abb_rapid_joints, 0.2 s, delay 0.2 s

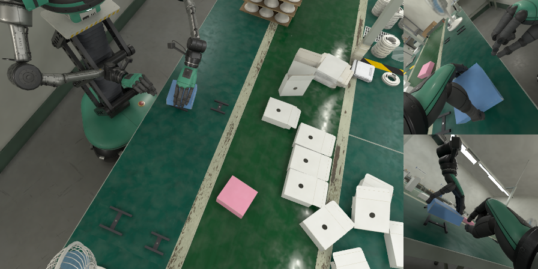R joints 36 37 -94 103 -71 -71 117, 440 -18 77, 82 21 -53, 53 9 84, 0, tips 15 36 124, 16 57 125, 7 43 75, -10 40 66, -21 39 60. L joints 54 36 -64 82 82 -52 -33, 522 70 64, -4 -6 -100, -43 90 -4, 96, tips 15 16 120, 21 -112 121, 4 -109 123, -13 -107 122, -28 -107 100. Torso joints 291. Base. Camera 1069 -484 1039, -30 41 -86, 74 67 6
T_ROB_R: MoveAbsJ [36.4,36.6,-93.8,103.3,-71.1,-71.3,116.9], vmax, fine, tool0;
T_ROB_R: g_MoveTo 0.0;
T_ROB_R: Set_thumb [14.7,36.4,124.3];
T_ROB_R: Set_index [16.0,57.2,125.3];
T_ROB_R: Set_middle [6.6,43.4,74.6];
T_ROB_R: Set_ring [-9.8,40.1,66.1];
T_ROB_R: Set_little [-21.2,39.2,59.7];
T_ROB_L: MoveAbsJ [53.5,36.1,-63.7,82.0,81.9,-51.9,-32.9], vmax, fine, tool0;
T_ROB_L: g_MoveTo 96.0;
T_ROB_L: Set_thumb [15.5,16.4,120.0];
T_ROB_L: Set_index [20.9,-112.3,121.0];
T_ROB_L: Set_middle [3.6,-108.8,123.4];
T_ROB_L: Set_ring [-12.8,-106.7,121.6];
T_ROB_L: Set_little [-28.0,-106.6,100.5];
Set_torso [291.2];
Set_base [0.0,0.0,0.0];

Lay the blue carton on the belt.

T_ROB_R: MoveAbsJ [40.1,48.5,-82.9,123.8,-31.9,-72.5,94.0], vmax, fine, tool0;
T_ROB_R: g_MoveTo 0.4;
T_ROB_R: Set_thumb [15.0,36.6,123.8];
T_ROB_R: Set_index [16.0,57.4,125.3];
T_ROB_R: Set_ring [-9.8,40.2,66.7];
T_ROB_R: Set_little [-20.5,39.2,59.7];
T_ROB_L: MoveAbsJ [54.1,41.2,-64.1,95.0,63.6,-49.9,1.3], vmax, fine, tool0;
T_ROB_L: Set_thumb [14.0,11.5,121.0];
T_ROB_L: Set_index [20.8,-104.7,124.3];
T_ROB_L: Set_middle [4.2,-106.6,124.1];
T_ROB_L: Set_ring [-12.3,-102.4,122.7];
Set_base [-0.1,-0.1,0.0];
